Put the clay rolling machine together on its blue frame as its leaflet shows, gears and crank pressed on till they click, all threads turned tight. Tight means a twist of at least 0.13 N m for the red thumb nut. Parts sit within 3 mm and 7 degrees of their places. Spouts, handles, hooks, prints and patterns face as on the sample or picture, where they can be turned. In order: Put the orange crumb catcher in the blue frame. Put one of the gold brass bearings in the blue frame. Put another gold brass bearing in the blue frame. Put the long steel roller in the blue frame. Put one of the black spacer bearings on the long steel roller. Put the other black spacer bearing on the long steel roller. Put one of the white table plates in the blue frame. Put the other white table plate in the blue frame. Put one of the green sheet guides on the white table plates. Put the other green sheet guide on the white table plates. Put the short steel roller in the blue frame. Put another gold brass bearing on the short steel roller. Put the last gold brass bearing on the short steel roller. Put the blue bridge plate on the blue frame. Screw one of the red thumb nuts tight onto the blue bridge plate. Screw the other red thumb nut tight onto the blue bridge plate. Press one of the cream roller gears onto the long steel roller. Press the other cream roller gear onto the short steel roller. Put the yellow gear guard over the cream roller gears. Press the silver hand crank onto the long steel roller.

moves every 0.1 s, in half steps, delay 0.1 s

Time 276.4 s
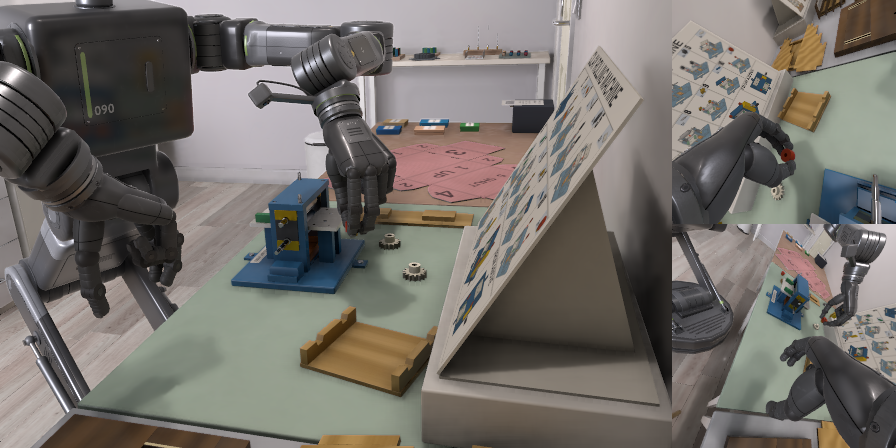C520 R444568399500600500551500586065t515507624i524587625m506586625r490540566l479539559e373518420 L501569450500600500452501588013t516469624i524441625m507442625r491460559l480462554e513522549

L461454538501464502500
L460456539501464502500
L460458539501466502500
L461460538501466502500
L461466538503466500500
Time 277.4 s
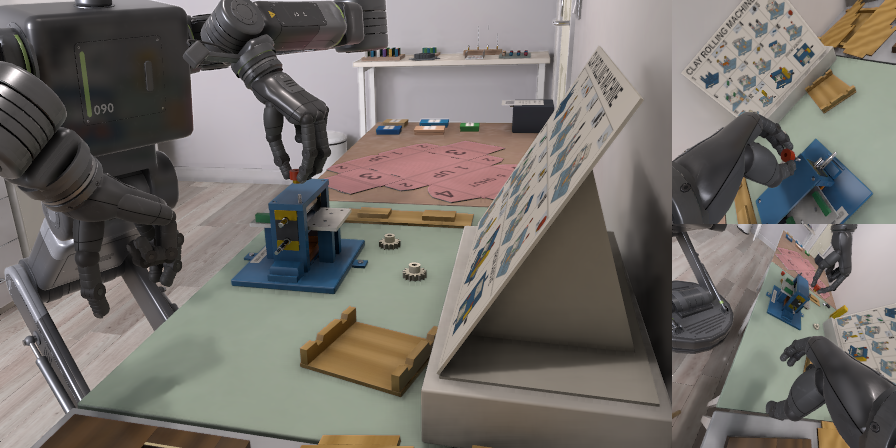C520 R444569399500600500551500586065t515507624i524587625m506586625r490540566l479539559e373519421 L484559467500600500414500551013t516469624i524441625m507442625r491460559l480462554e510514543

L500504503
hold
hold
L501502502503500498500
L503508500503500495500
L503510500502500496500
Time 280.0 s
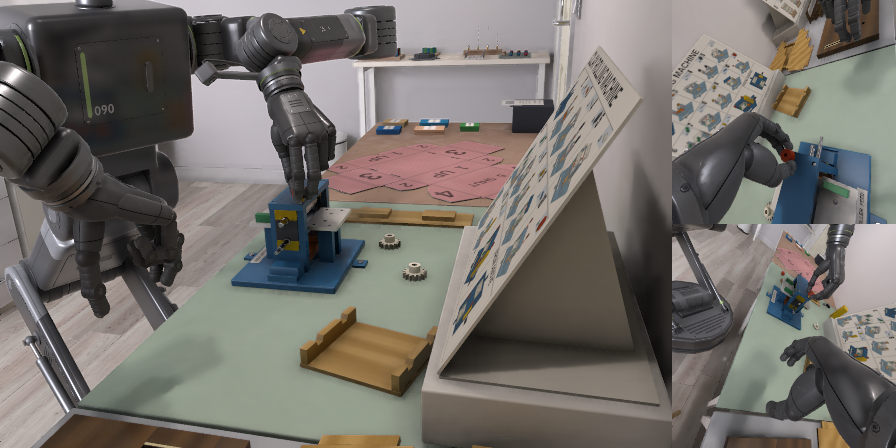C520 R444568399500600500551500586065t515507624i524587625m506586625r490540566l479539559e373519421 L484565466504600501460501592012t516469624i524441625m507442625r491460559l480462554e516518556

hold
hold
L501500502498502501500
hold
hold
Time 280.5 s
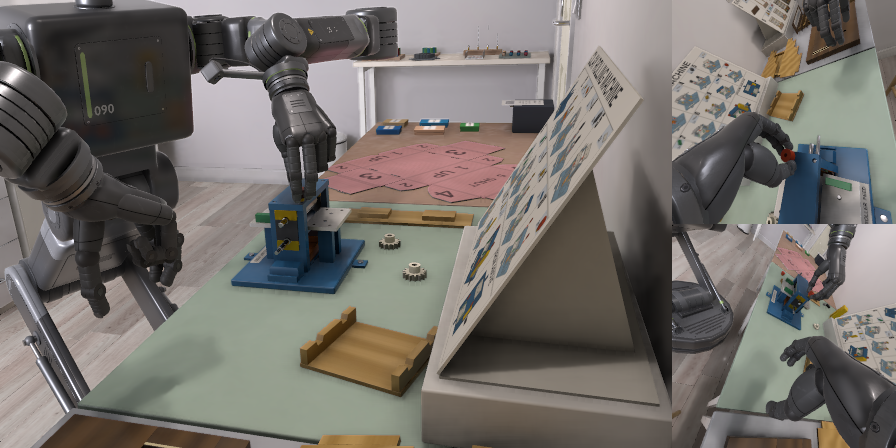C520 R444568399500600500551500586065t515507624i524587625m506586625r490540566l479539559e373519420 L484565466503600500467501594012t516469624i524441625m507442625r491460559l480462554e516518558

Lt500489497i499505498m500505498l499500500
Lt500496499i500502499m500502499l499500500
Lt500501500i500499500m500499500l501500500
Lt500501500i500499500l501500500
Lt500502500i500498500m500498500
Lt500502500i500497500m500497500
L498500501t500505500i500493500m500492500r500500501l500500501
Lt499505500m500491500r500500503l500500502
Lt499502500i500495500r500500504l500499504
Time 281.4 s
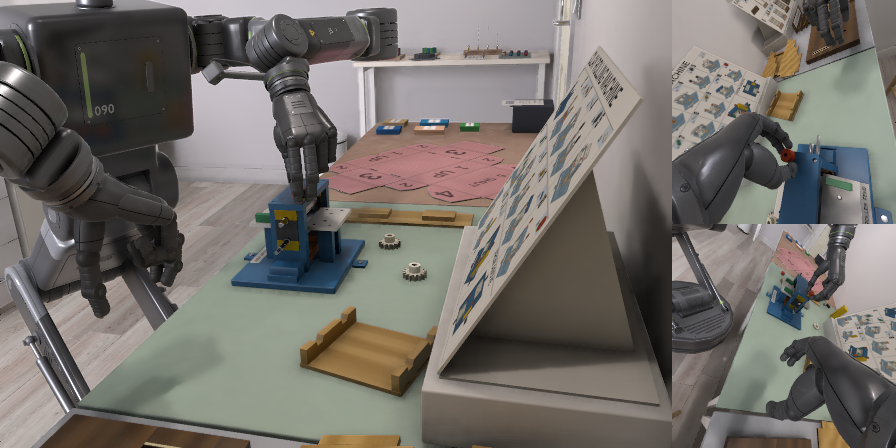C520 R444568399500600500551500586065t515507624i524587625m506586625r490540566l479539559e373519420 L484565466503600500467501594024t516474624i524435625m507436625r491460559l479462554e516518558

Lr500501503
Lm499499500r500500502l500499503
Lr499500502
L500498503
Lr500500502l500500501
Lr500500502
L501498504501498502500
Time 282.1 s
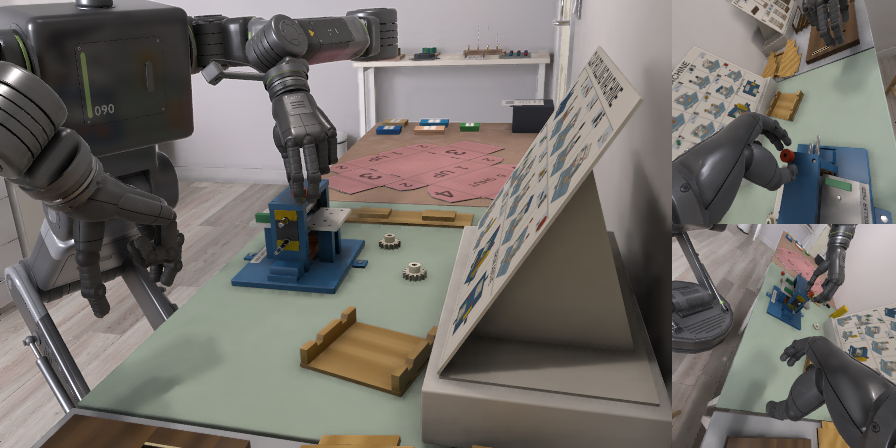C520 R444568399500600500551500586065t515507624i524587625m506586625r490540566l479539559e373519420 L484565466503600500467501594029t515475624i524432625m506431625r490460565l479461560e516518558

L516496513501494504500r500499501e503494513
L529494523499490506500e506494531
L522496531498486504500
L503498530500484503500
L477500510500484500500
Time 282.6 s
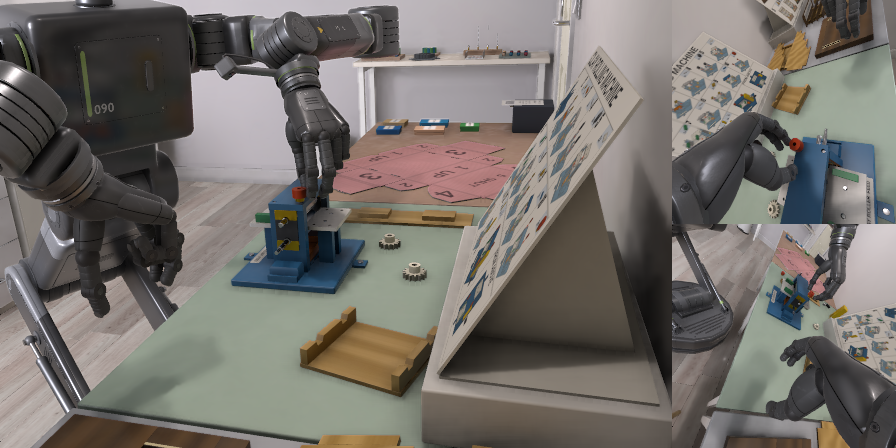C520 R444568399500600500551500586065t515507624i524587625m506586625r490540566l479539559e373518421 L488565472500600500457500590029t515475624i524432625m506431625r490460566l479461560e517518563

L455498485500486500500
L441498470500486500500i500500501
L442498469500486500500i500505500
L480498465500486500500i500503500m501503500
L520498464500486500500m501505499e488494469
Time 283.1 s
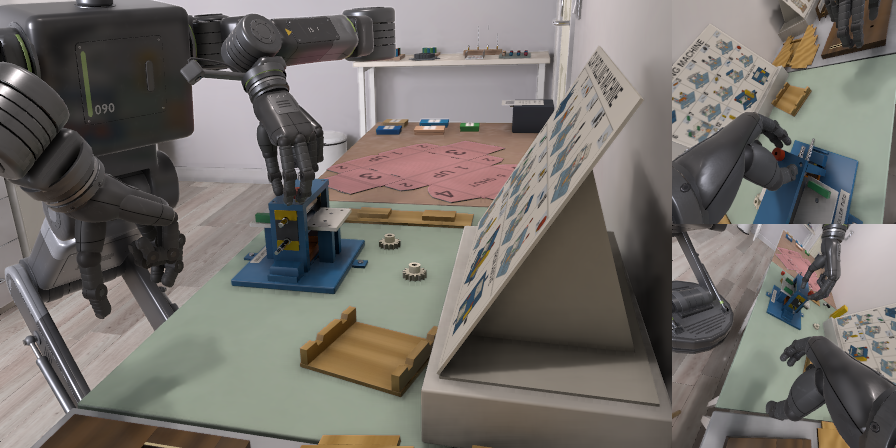C520 R444568399500600500551500586065t515507624i524587625m506586625r490540566l479539559e373518421 L479565464500600500445500583030t515475624i524431626m506430625r490460566l479461560e513518549

L541498488500486500500m500501500
L541498516500486500500
L538498532500484500500
L537498537500484500500t495498500
L512498544500486500500t495495499
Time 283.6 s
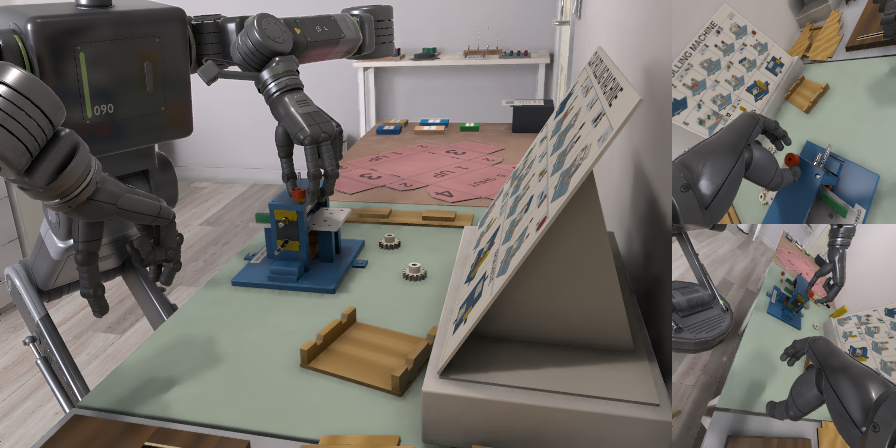C520 R444568399500600500551500586065t515507624i524587625m506586625r490540566l479539559e373518421 L489565467500600500433500574031t516477625i524431625m506431625r490460566l479461560e515517554

L479500547500486500500
L460498517500484500500t500499500
L457498478500484500500e479492440
L455498456500486500500
L457498452502488499500
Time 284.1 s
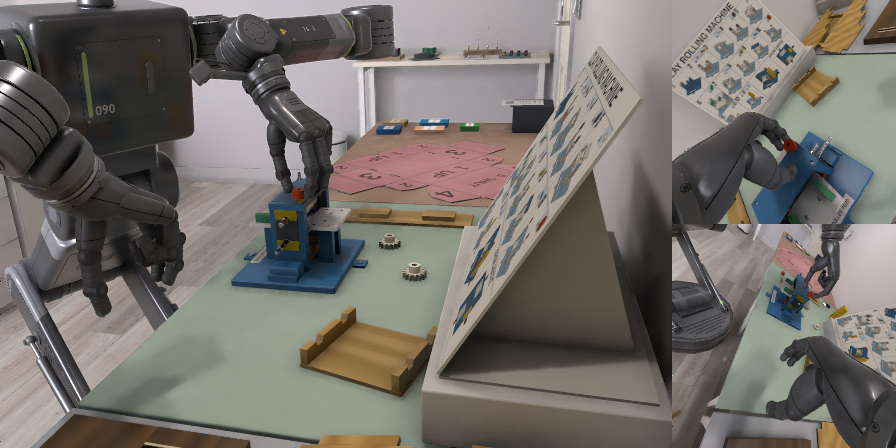C520 R444569399500600500551500586065t515507624i524587625m506586625r490540566l479539559e373519420 L482565468500600500423500563031t514475624i524428626m506428626r490460566l479461560e512517546

L493496459500486500500i500504499
L533498474500486500500i500501500m501505499
L547498504500486500500m500501500
L536498530498486501500i500499500
L528498542498490501500
